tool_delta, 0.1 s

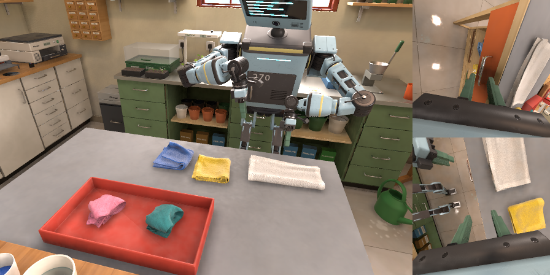R 179 474 1040, 20 98 -6, -22 -2 -98, 44. L 420 663 1089, -12 83 -54, -19 -55 -81, 27. Base. Camera 1476, 1 50 86, 100 -2 0

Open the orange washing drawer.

R496511511499499501500 L489491522490499501499 B500500500
